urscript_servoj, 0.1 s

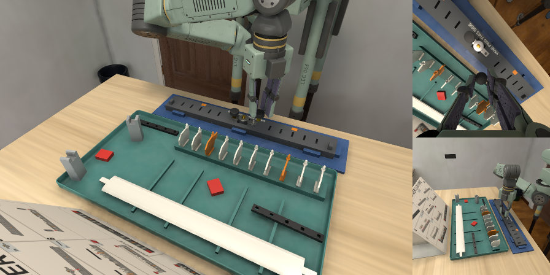R joints 43 107 -60 124 -59 104 -140, 529 139 112, 1 0 -100, -77 64 -1, 24. Torso joints 577. Base. Camera 1009 312 468, -61 -42 -67, -55 83 -2
servoj([0.7433, 1.8589, -1.0440, 2.1693, -1.0334, 1.8072, -2.4515])
rq_move(205)
set_torso([0.577])
set_base([0.000, 0.000, 0.0000])

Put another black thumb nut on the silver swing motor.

servoj([0.8027, 1.7924, -0.9983, 2.2912, -1.0113, 1.8214, -2.6465])
rq_move(214)
set_torso([0.578])
set_base([0.000, 0.000, -0.0001])
